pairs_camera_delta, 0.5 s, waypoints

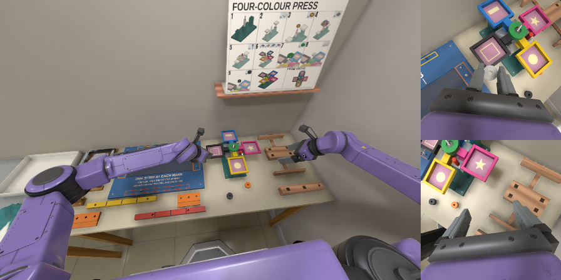R 361 67 667, -39 28 88, 69 -55 48, 94. L -17 66 687, 39 14 91, 78 48 -41, 30. Base. Head -8 49. Camera 1539, 0 -66 -75

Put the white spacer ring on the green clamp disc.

R: position x=+0 y=+0 z=+0 | L: position x=+115 y=-52 z=+29 rotation rx=+0.2 ry=+7.8 rz=+8.5 grip=-10 | base forward=+0 left=+0 turn_left=+0.0
